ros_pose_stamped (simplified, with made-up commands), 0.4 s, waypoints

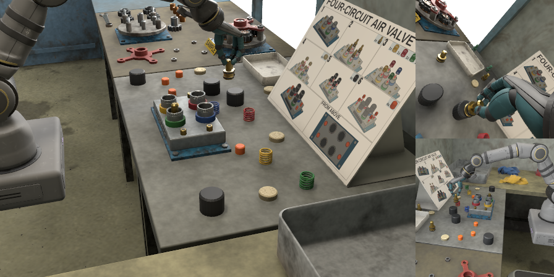R 620 104 123, 1 0 -100, 99 17 1, 8, tips 12 27 104, 20 49 106, 5 48 105. Base. Camera 260 -1034 562, 22 84 -49, 96 -27 -2
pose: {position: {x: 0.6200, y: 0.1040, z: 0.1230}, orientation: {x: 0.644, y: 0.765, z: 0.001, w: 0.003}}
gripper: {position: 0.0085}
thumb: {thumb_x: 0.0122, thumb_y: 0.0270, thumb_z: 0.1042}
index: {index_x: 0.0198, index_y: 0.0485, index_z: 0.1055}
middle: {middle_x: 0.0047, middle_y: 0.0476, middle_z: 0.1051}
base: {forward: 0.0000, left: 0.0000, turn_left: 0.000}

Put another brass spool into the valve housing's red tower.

pose: {position: {x: 0.5351, y: 0.0443, z: 0.1365}, orientation: {x: 0.637, y: 0.771, z: 0.001, w: 0.002}}
gripper: {position: 0.0000}
thumb: {thumb_x: 0.0141, thumb_y: 0.0394, thumb_z: 0.1003}
index: {index_x: 0.0182, index_y: 0.0412, index_z: 0.1031}
middle: {middle_x: 0.0045, middle_y: 0.0419, middle_z: 0.1027}
base: {forward: 0.0003, left: -0.0007, turn_left: 0.000}
